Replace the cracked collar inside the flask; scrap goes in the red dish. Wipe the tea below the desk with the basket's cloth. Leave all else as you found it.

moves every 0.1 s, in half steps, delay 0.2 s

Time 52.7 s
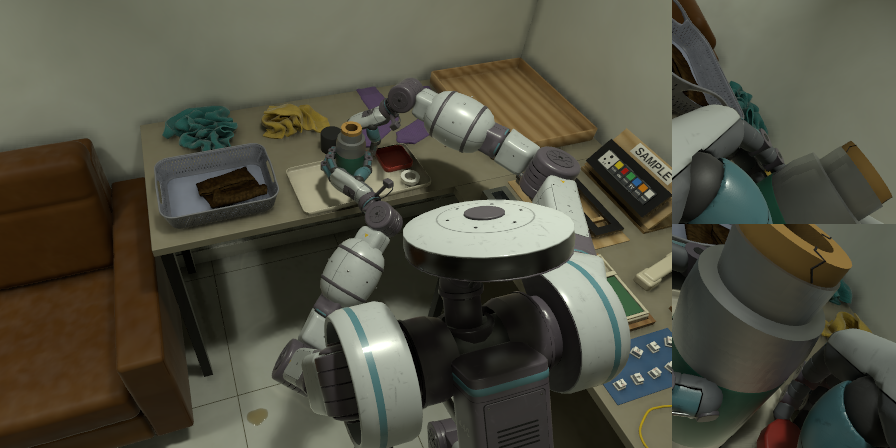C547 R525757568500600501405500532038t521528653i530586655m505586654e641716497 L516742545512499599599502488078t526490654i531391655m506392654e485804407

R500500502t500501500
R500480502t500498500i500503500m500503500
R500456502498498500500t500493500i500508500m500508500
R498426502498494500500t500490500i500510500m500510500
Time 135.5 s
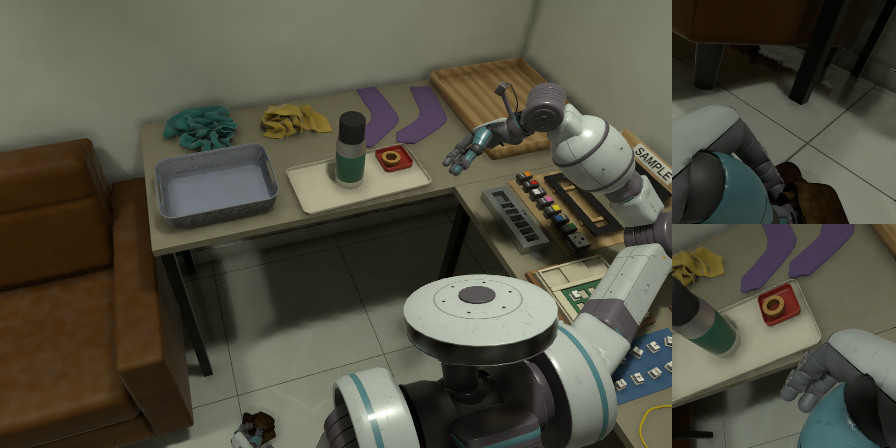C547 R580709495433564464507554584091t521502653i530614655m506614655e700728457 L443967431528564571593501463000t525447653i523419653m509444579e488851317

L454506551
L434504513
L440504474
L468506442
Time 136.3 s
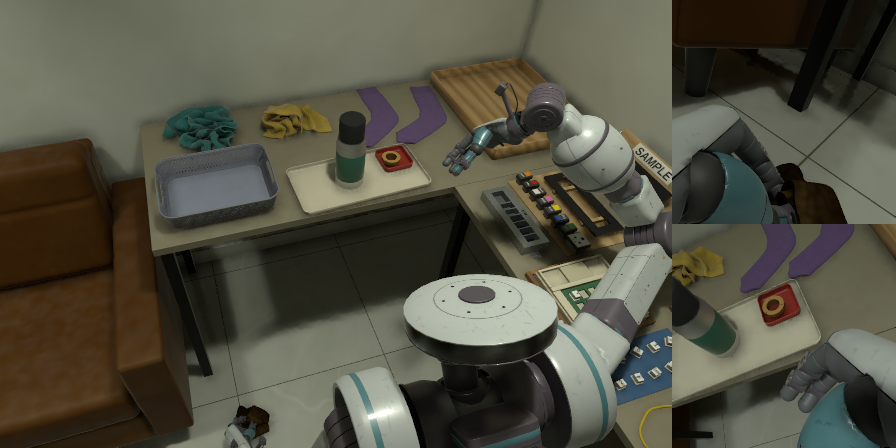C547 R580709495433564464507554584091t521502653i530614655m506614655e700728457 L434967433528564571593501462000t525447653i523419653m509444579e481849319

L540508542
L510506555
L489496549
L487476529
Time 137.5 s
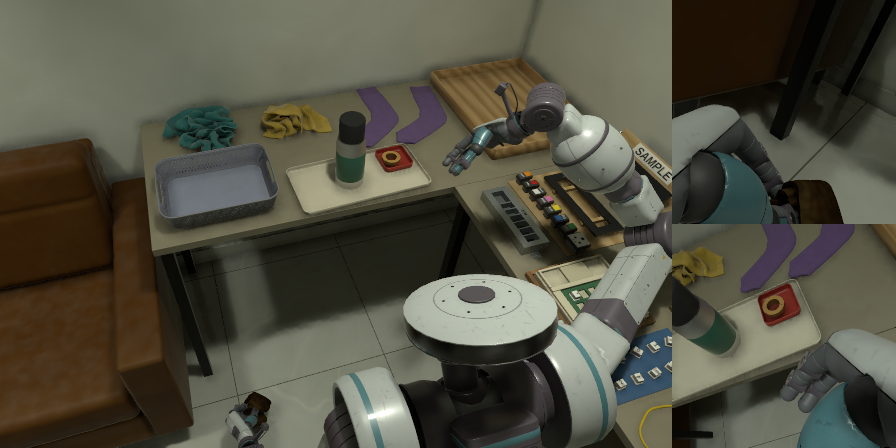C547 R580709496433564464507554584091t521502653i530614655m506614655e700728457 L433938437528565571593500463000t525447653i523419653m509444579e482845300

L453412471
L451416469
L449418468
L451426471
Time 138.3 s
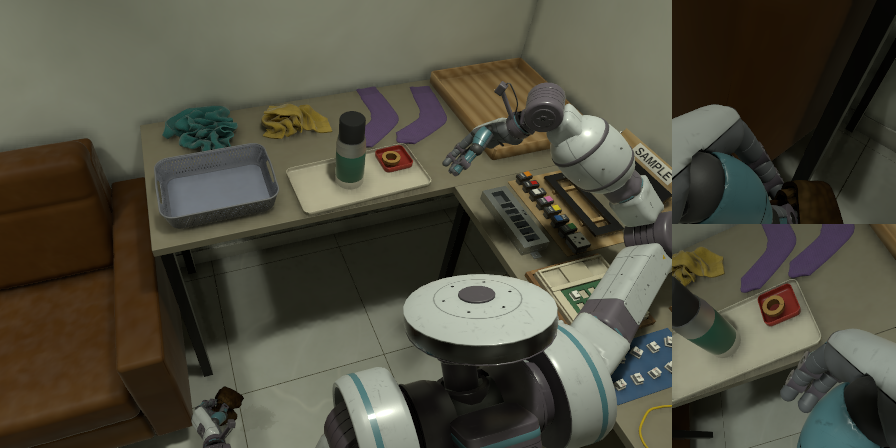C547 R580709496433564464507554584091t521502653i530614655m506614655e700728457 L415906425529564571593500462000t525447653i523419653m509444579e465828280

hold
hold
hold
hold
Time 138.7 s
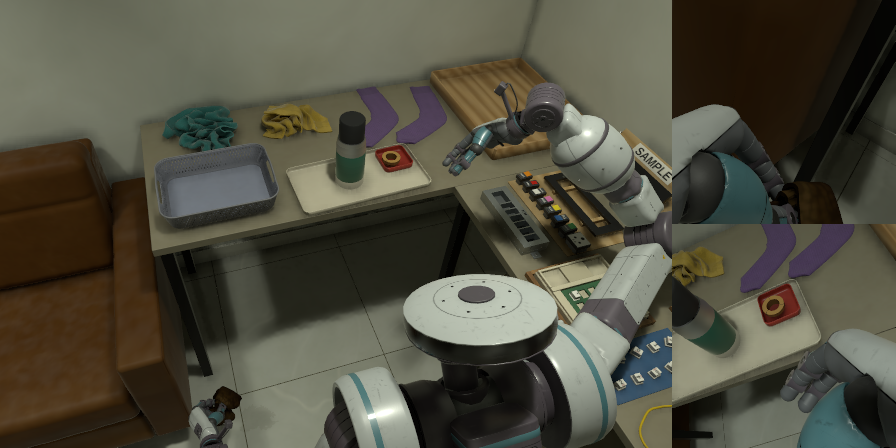C547 R580709496433565464507554584091t521502653i530614655m506614655e700728457 L415907425529564571593500462000t525447653i523419653m509444579e465828280

hold
hold
hold
hold
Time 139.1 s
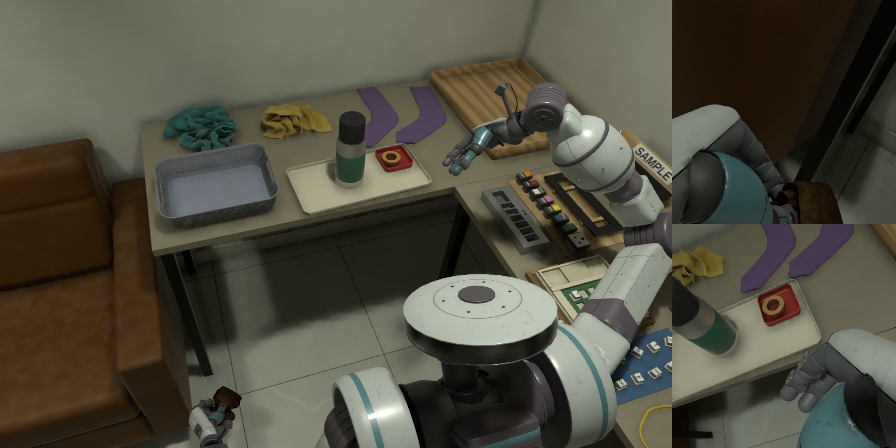C547 R580709496433565464507554584091t521502653i530614655m506614655e700728457 L415907425529564571593500462000t525447653i523419653m509444579e465828280

L503476508502498500500
L506450517504496498500
L509422525506496499500
L511404529508494499500
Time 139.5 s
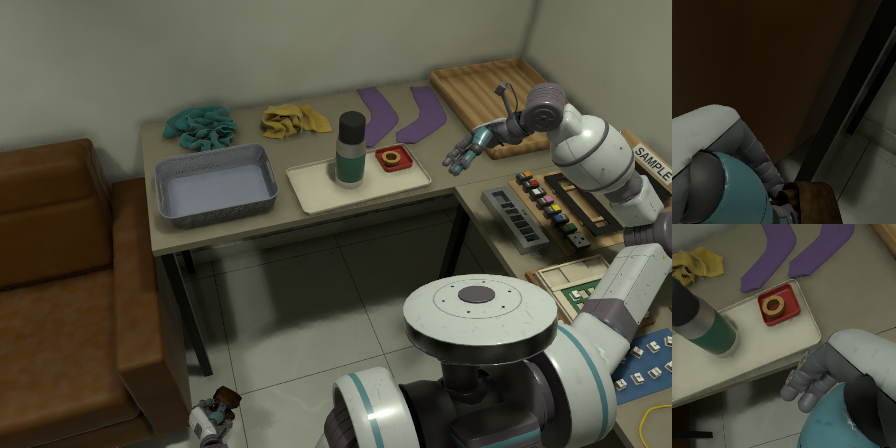C547 R580709496433565464507554584091t521502653i530614655m506614655e700728457 L416902427528563572593500464000t525447653i523419653m509444579e468829279

L513394534510494499500
L513392534510494499500
L511392531510494499500e522512504
L513392530510494497500
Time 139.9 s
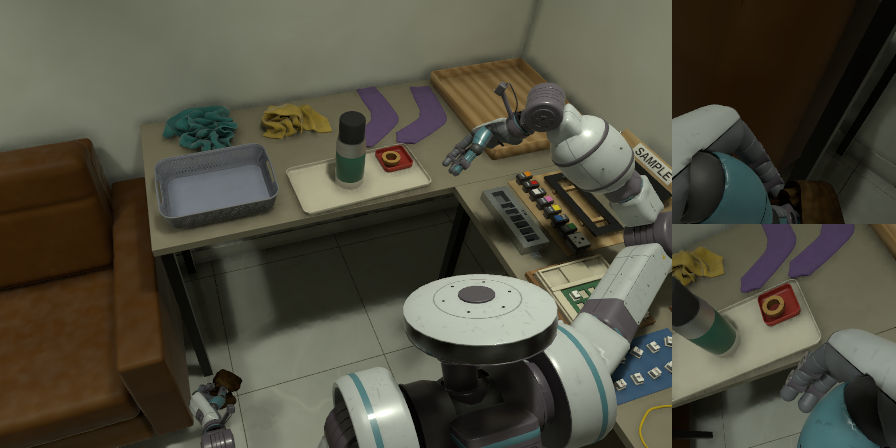C547 R580709496433564464507554584091t521502653i530614655m506614655e700728457 L418883433525559577595502467000t525447653i523419653m509444579e475832279

L511392529510496497500
L511392527510494499500
L511392527512494499500
L511390527512494499500
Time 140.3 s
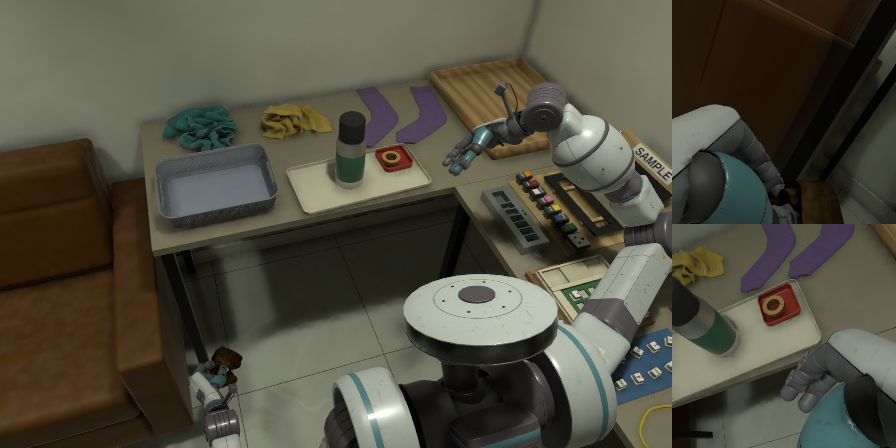C547 R580709496433565464507554584091t521502653i530614655m506614655e700728457 L420860439523553582596503472000t525447653i523419653m509444579e479835281

L509392525510494499500e505518531
L510390523510494499500e500518534
L510392521510494497500e498518538
L510390521510494497500e497518546
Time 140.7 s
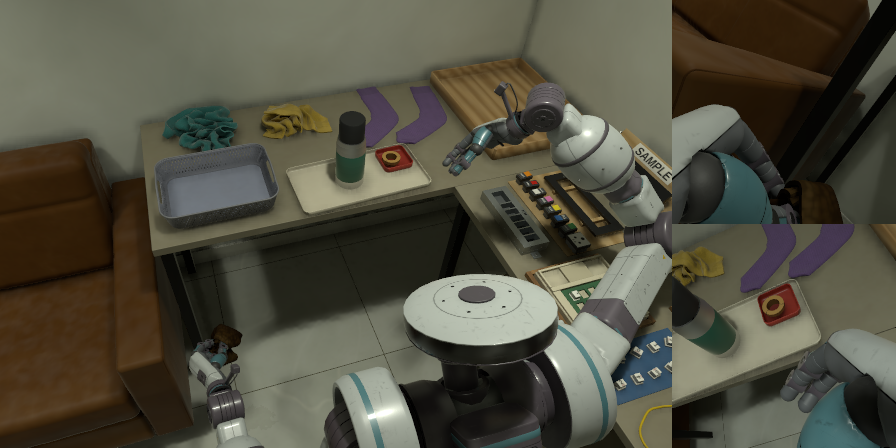C547 R580709496433565464507554584091t521502653i530614655m506614655e700728457 L422834445519546587597504477000t524447653i523419654m509444579e481839288

L510388519510494499500e491518549
L510388519510494499500e486516555
L510390519510494499500e481516560
L508388517510494499500e477512564
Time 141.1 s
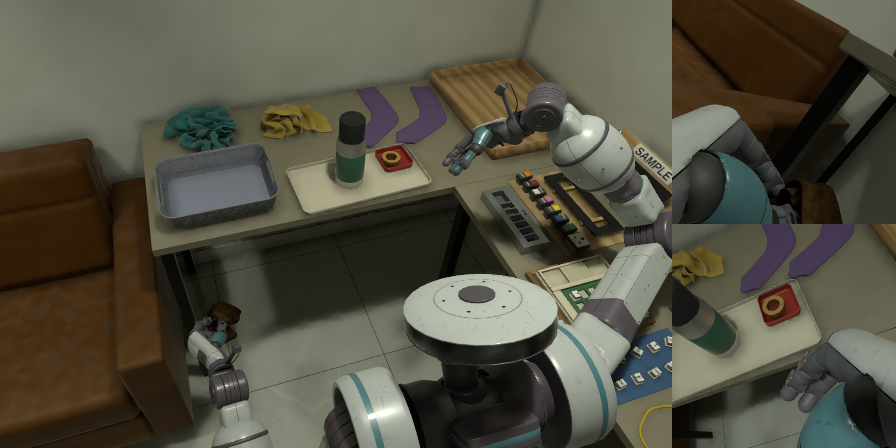C547 R580709496433565464507554584091t521502653i530614655m506614655e700728457 L424810449515539591598504482000t524447653i523419654m509444579e479843298

L508390515510494499500e473508567
L509388513510494499500e466504573
L509388513510494499500e461502578
L509388513510494499500e457496584
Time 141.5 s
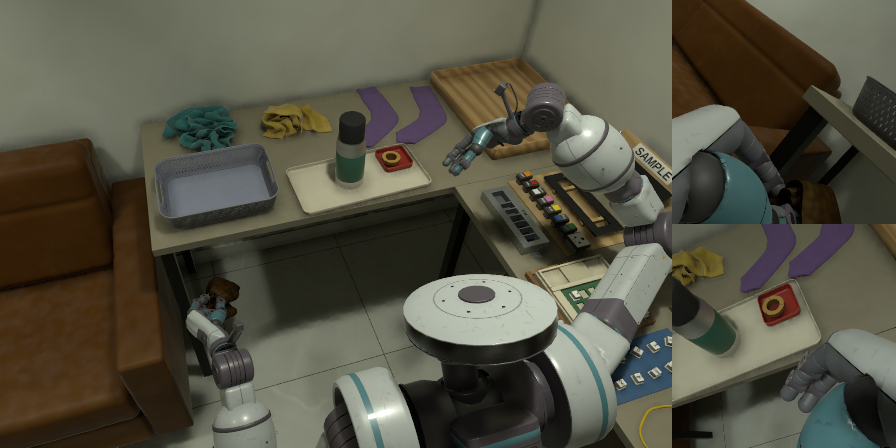C547 R580709496433565464507554584091t521502653i530614655m506614655e700728457 L426789452512533593599504486000t524447653i523418654m509444579e473845313

L509388511510494499500e452490587
L507388509510494499500e448482591
L507388509510494499500e446476595
L507388511510494499500e443466599
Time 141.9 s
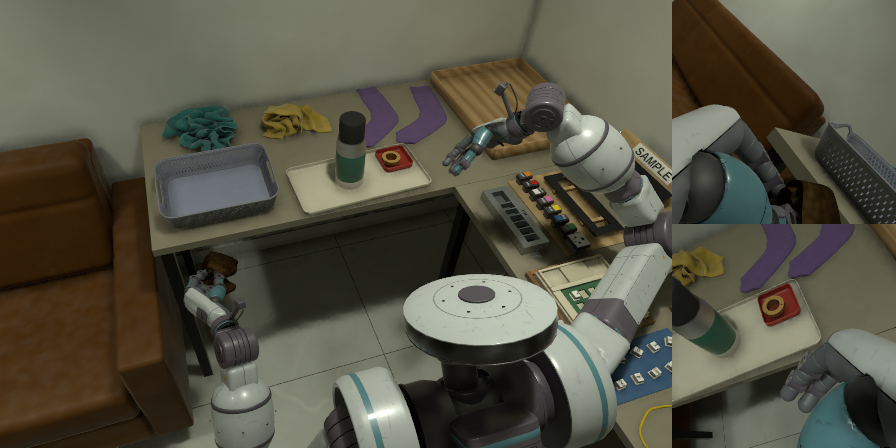C547 R580709496433565464507554584091t521502653i530614655m506614655e700728457 L428765454508526596599504491000t524447653i523418654m509444579e463843331

L507388513510494499500e443458602
L506388515510494499500e443450604
L508390517510494499500e444442607
L508390519510494499500e448434607
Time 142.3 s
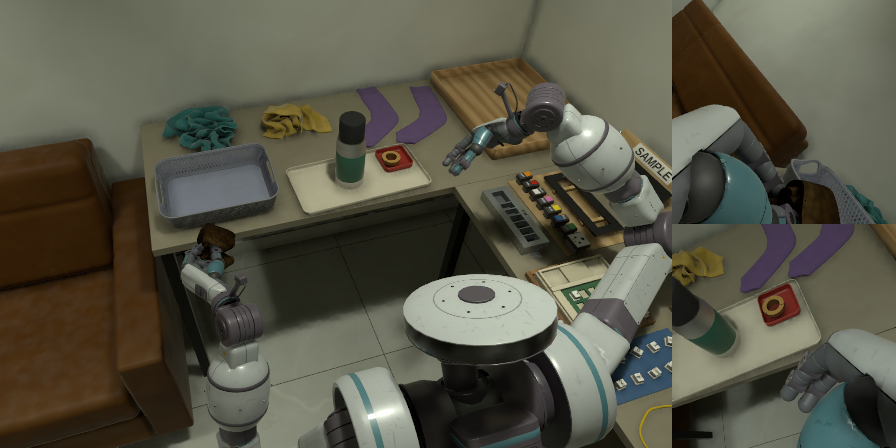C547 R580709496433565464507554584091t521502653i530614655m506614655e700728457 L429741457504519598600504495000t524446653i523418654m509444579e451834353

L507390525510494499500e454428608
L509392529510494499500e460422606
L508394535510492499500e469418603
L508396541510492499500e477416600
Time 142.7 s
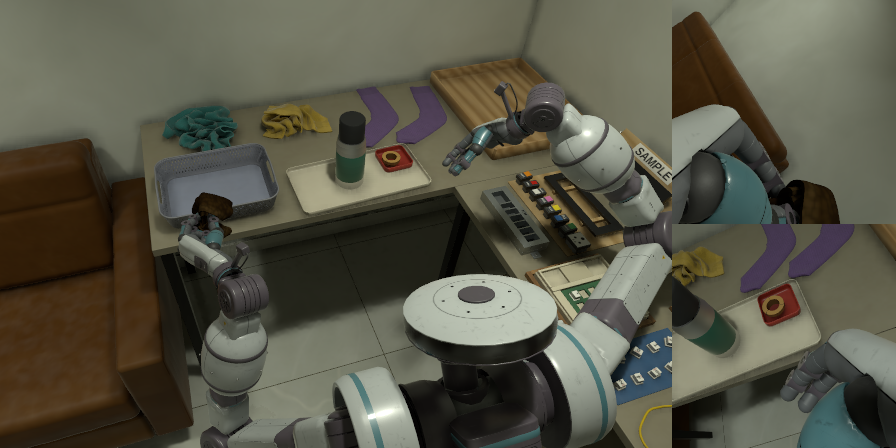C547 R580709496433565464507554584091t521502653i530614655m506614655e700728457 L430717461500512599600503500000t524446653i523418654m509444579e441819376

L509400549510494499500e488418597
L508406559510494499500e498424592
L506416571510494499500e509432585
L507430581510494499500e518442576
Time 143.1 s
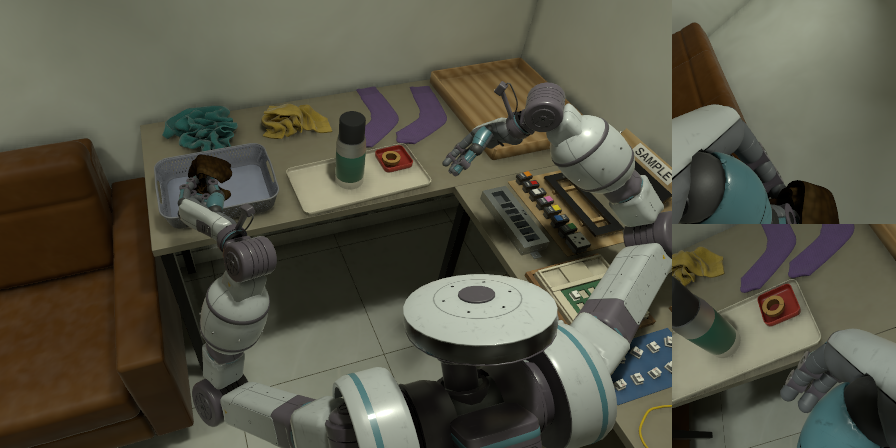C547 R580709496433565464507554584091t521502653i530614655m506614655e700728457 L432693473494505600600502506000t524446653i523418654m509444579e437802396

L506450593508494499500e525456567
L505468601504494498500e530462562
L505488605494494497500e528462555
L505506605484494496500e525460551
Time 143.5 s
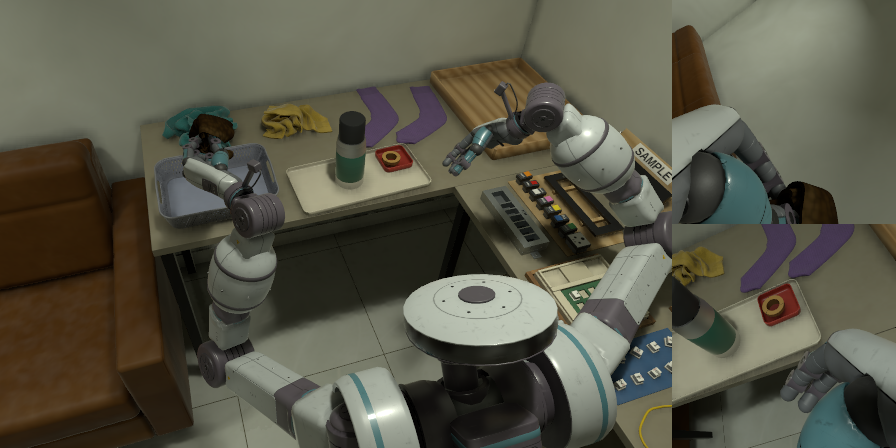C547 R580709496433565464507554584091t521502653i530614655m506614655e700728457 L433682489491500600600500509000t524446653i523418654m509444579e442791411

L503530599478494496500e522470539
L502552591476494495500e521486528
L500572578476496495500e520502516
L501586568476496495500e519512510
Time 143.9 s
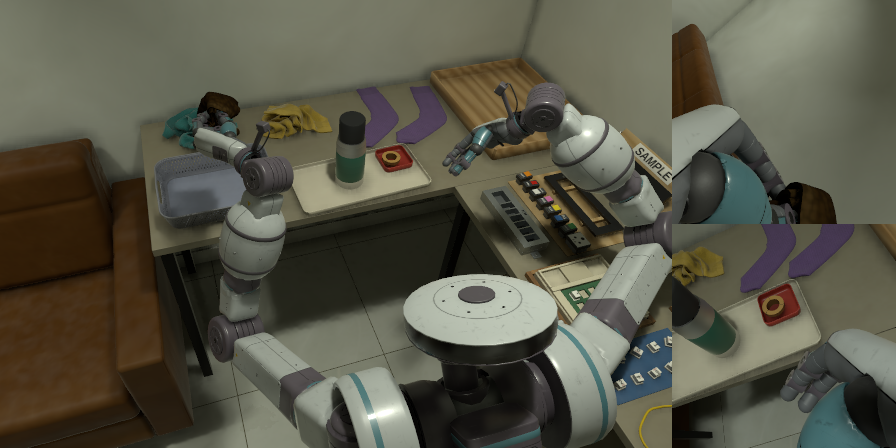C547 R580709496433565464507554584091t521502653i530614655m506614655e700728457 L434685510487512598599499513000t523446653i523417654m509444579e447784420

L500596554476494495500e516520502
L501602544474494497500e514524498
L500604534474494497500t505457475i508543480e513526493
L501606530474494495500e511526493
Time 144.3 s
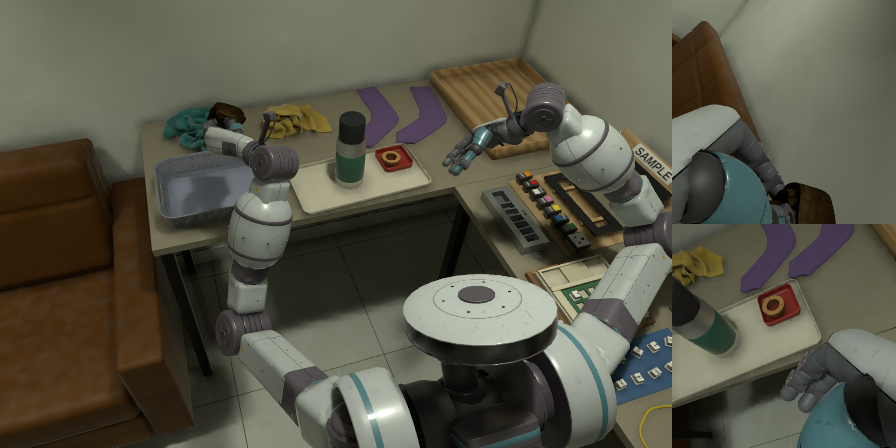C547 R580709496433565464507554584091t521502653i530614655m506614655e700728457 L433707525484532593598499517000t523445652i523417654m509444579e450787421

L499608524476494495500e511528491
L498610518474494495500e511528489
L499608514474494495500e509528489
L499606510476494495500e509528489
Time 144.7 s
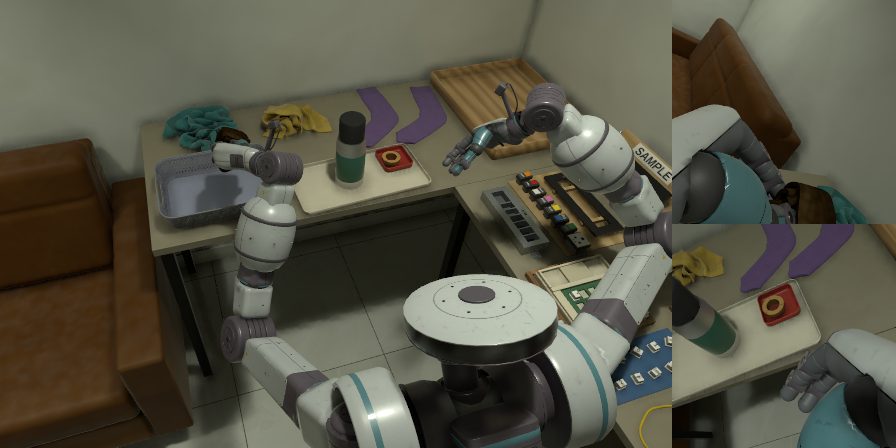C547 R580709496433565464507554584091t521502653i530614655m506614655e700728457 L433727530482546587598499521000t523445652i524417655m509444579e453794419

L499602508480496498500e508532483
L499594506486498499500i508544479e508534479
L500574502e506530479
L500552500e504524482
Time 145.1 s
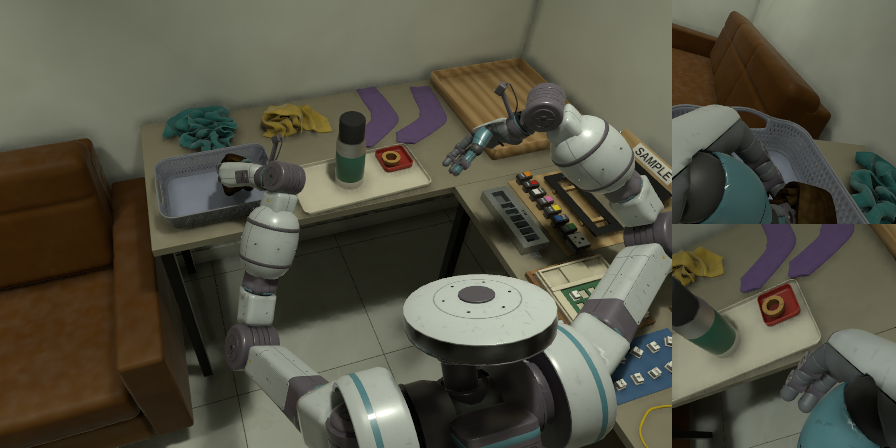C547 R580709496433565464507554584091t521502653i530614655m506614655e700728457 L433752532481560577597500524000t523445652i523417655m509444579e454801415

L500526500
L500508500498498500500
hold
L500500500
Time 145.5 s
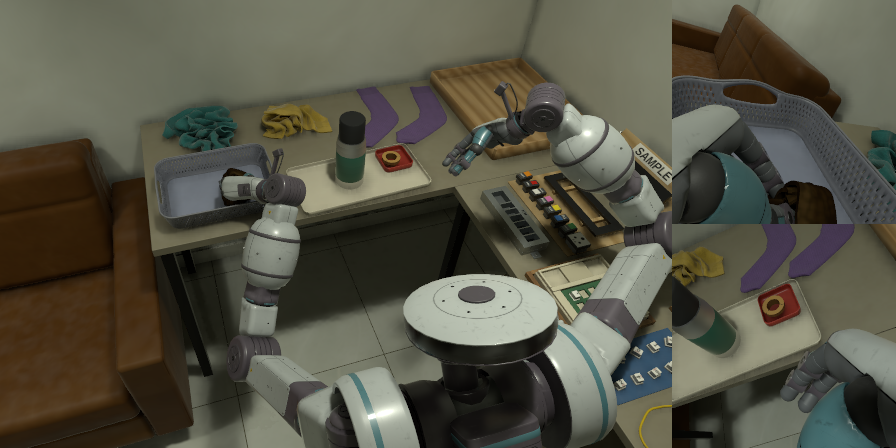C547 R580709496433565464507554584091t521502653i530614655m506614655e700728457 L433759532480561577597500525000t523445652i523417654m509444579e455804413

hold
L500500500500500500500i508543480
Lt503476488i506530489m500501503
L500498500t500513500i501503499m500500507
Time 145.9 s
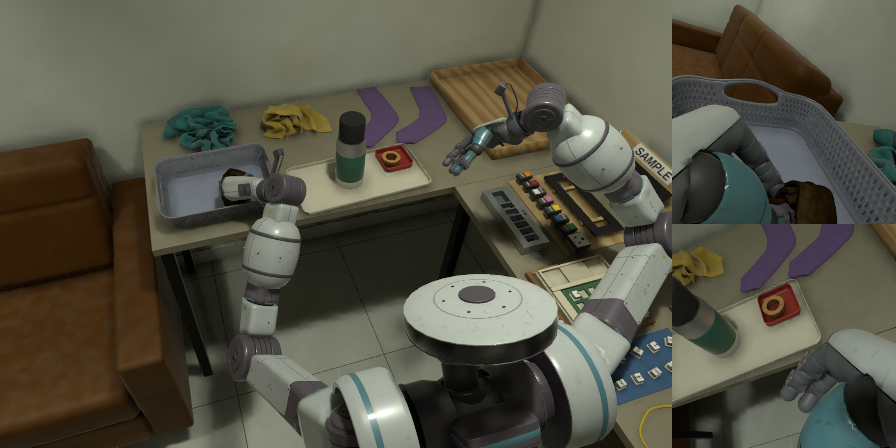C547 R580709496433565464507554584091t521502653i530614655m506614655e700728457 L433759532480562576597500525000t523445652i523417654m509444579e455804413

Lt498539501i497483500m500503510
Lt498541500i496478500m500501510
Lt499533499i497479500m500500507
Lt499512499i499493499
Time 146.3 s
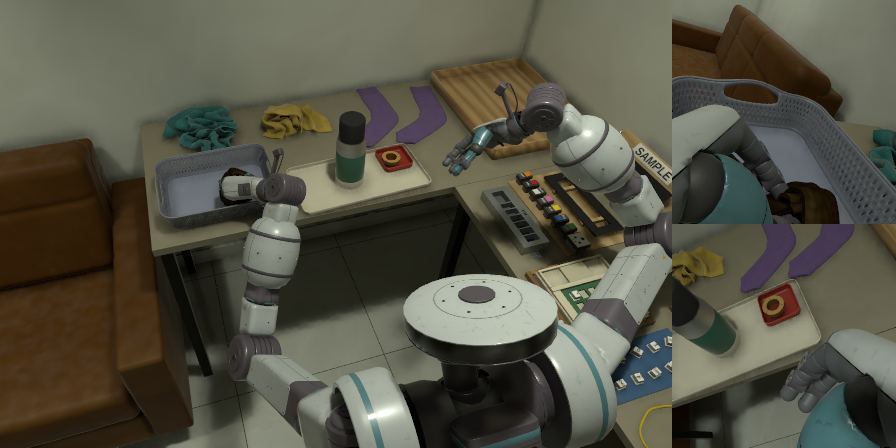C547 R580709496433565464507554584091t521502653i530614655m506614655e700728457 L433759532480562576597500525033t522478654i522403655m509447590e455804413

Lt499501500i500499500
Li501502500
Lt500498500i500501500
L500496500i500501500
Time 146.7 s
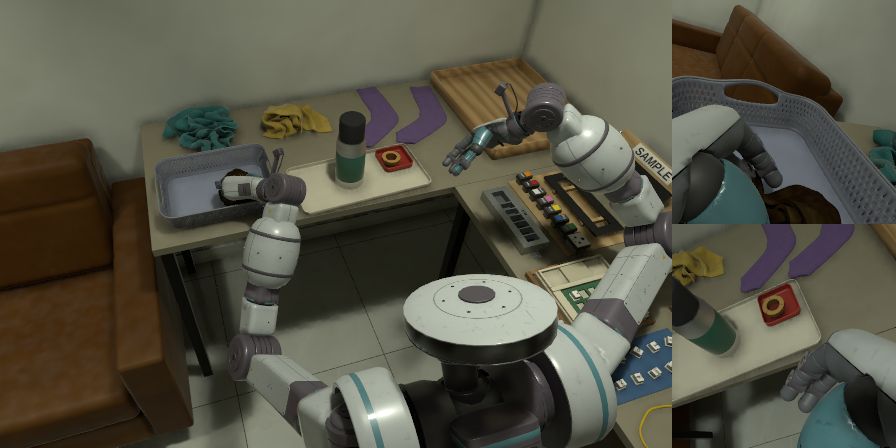C547 R580709496433565464507554584091t521502653i530614655m506614655e700728457 L433759532480562576597500525048t521489653i521395654m509446593e455804413

L501486494502500500500
L503474486t500499500
L504466480504500500500
L506458479504500500500
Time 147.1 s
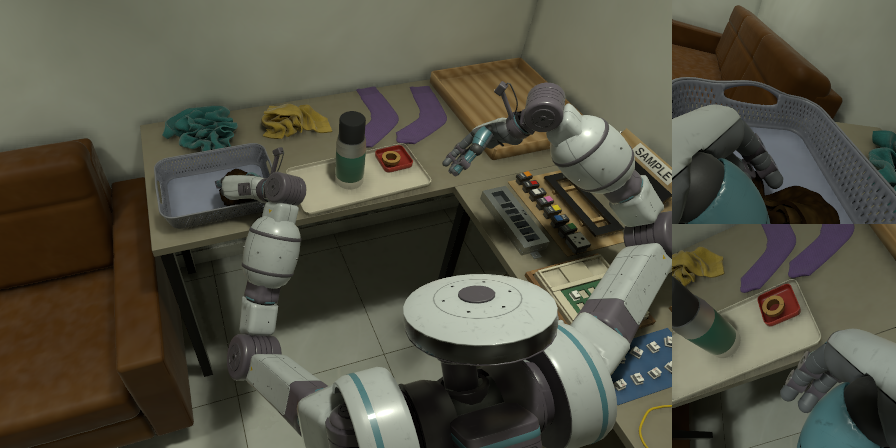C547 R580709496433565464507554584091t521502653i530614655m506614655e700728457 L433757530480561577597500525046t521488653i521397654m509446593e455803413

L507444473506500501500e487482505
L508426467508500503500e483474508
L508414463508500503500e485468512
L510406463508500503500e490464519
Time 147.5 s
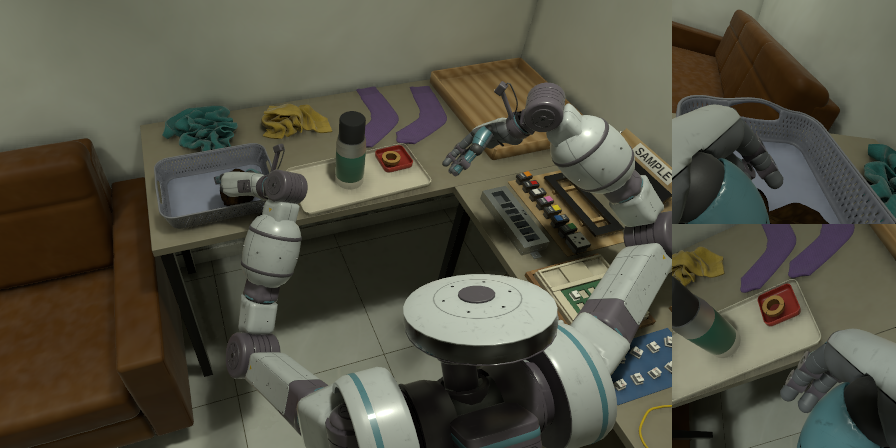C547 R580709496433564464507554584091t521502653i530614655m506614655e700728457 L435745525479557580597500525046t521487653i521397654m509446593e452800414

L512404463508500501500e490460521
L510412467508500501500e490460521
L507430475506500503500
L504450480504500502500
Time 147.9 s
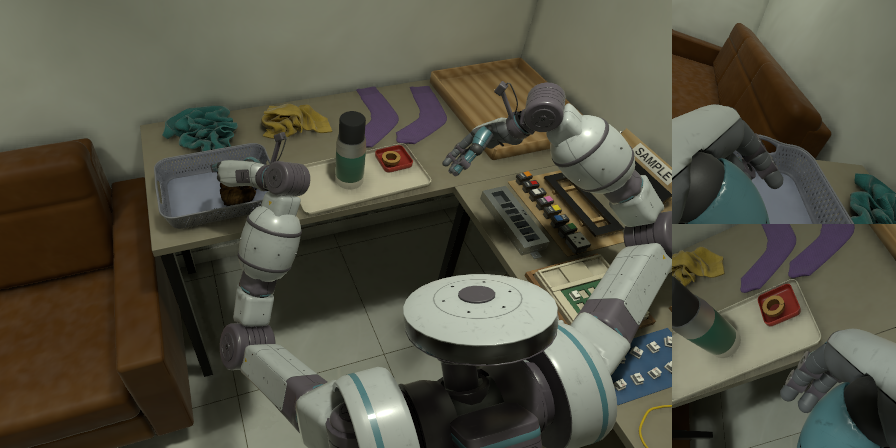C547 R580709496433565464507554584091t521502653i530614655m506614655e700728457 L437727518479552582597500525046t521487653i521397654m509446593e450792418

L501472490
hold
hold
hold
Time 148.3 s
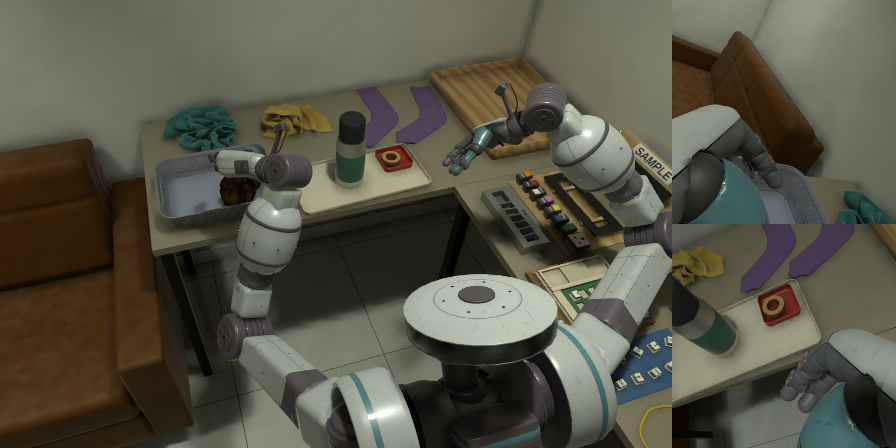C547 R580709496433565464507554584091t521502653i530614655m506614655e700728457 L437718514478550584597500525046t521487653i521397654m509446593e450788420

hold
hold
hold
hold
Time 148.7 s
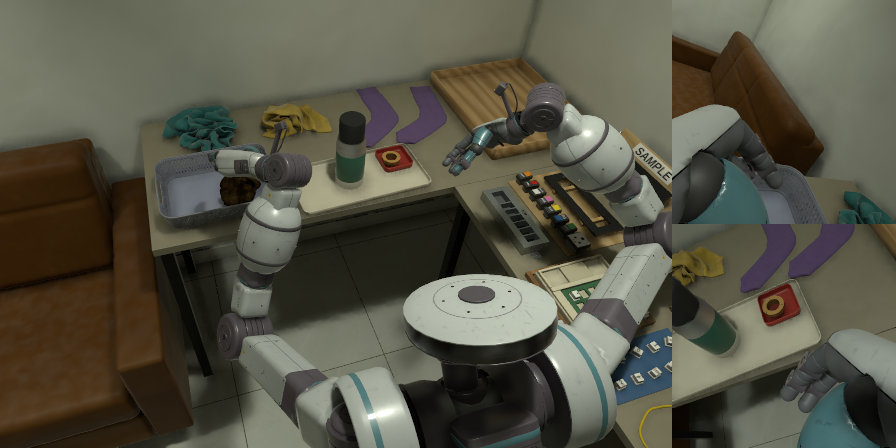C547 R580709496433565464507554584091t521502653i530614655m506614655e700728457 L437718514478550584597500525046t521487653i521397654m509446593e450788420

hold
hold
hold
hold
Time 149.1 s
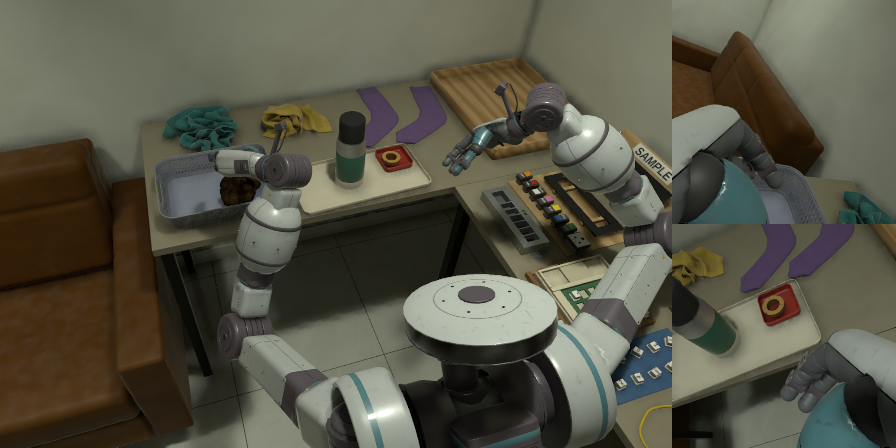C547 R580709496433565464507554584091t521502653i530614655m506614655e700728457 L437718514478550584597500525046t521487653i521397654m509446593e450788420

hold
hold
hold
hold
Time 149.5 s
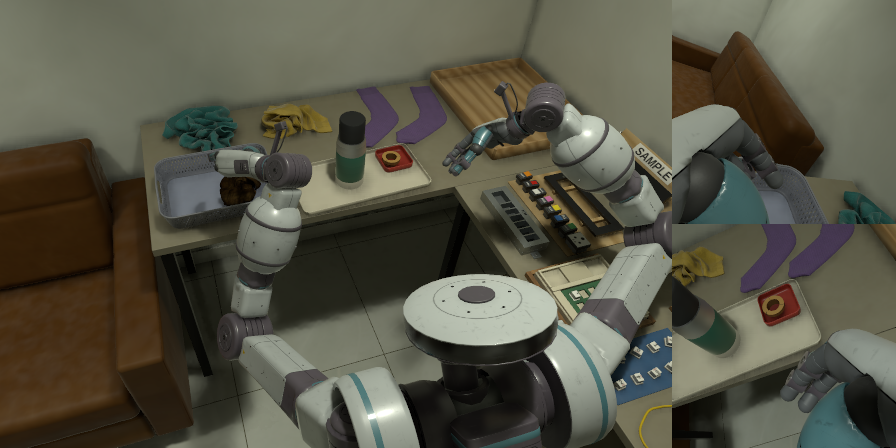C547 R580709496433565464507554584091t521502653i530614655m506614655e700728457 L437718514478550584597500525046t521487653i521397654m509446593e450788420

hold
hold
hold
hold
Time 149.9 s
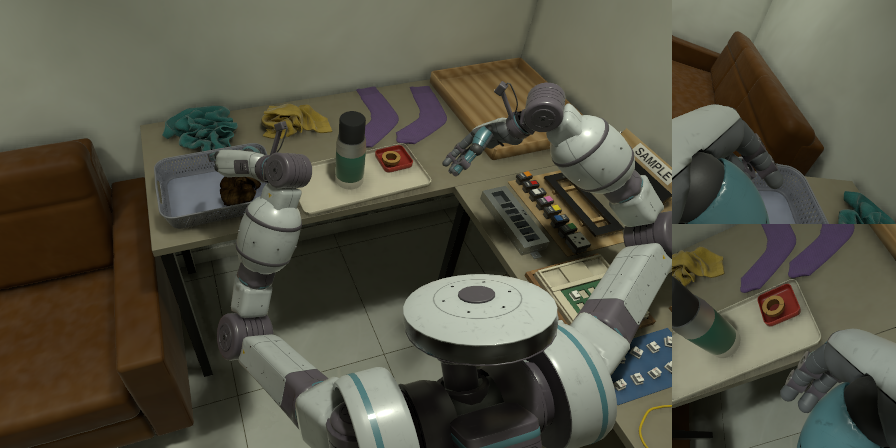C547 R580709496433565464507554584091t521502653i530614655m506614655e700728457 L437718514478550584597500525046t521487653i521397654m509446593e450788420

done
